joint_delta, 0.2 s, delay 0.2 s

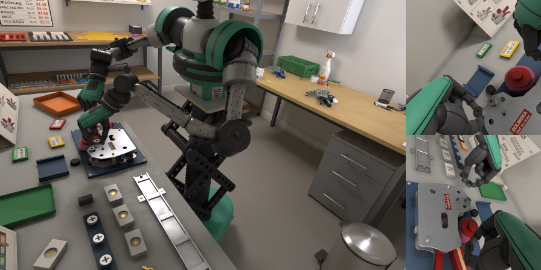R joints 57 44 -65 118 56 -65 18, 434 -34 86, -1 -1 -100, 65 76 -1, 6, tips 15 32 124, 15 62 125, 6 45 62, -10 43 56, -22 42 51. L joints 33 39 -33 118 37 -82 24, 480 133 94, -1 1 -100, -93 36 1, 7, tips 16 -31 124, 16 -62 125, 7 -44 65, -10 -42 57, -22 -41 52. Torso joints 303. Base. Camera 598 837 537, -52 -69 -51, -83 55 10

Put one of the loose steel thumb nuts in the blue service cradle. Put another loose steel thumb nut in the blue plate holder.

R494490514363532558413494t501512496i502488497m500500500r500500500l501499501 L636372448266494539416493t501490497i501510497m499499499r500499499l500500500 B500500500
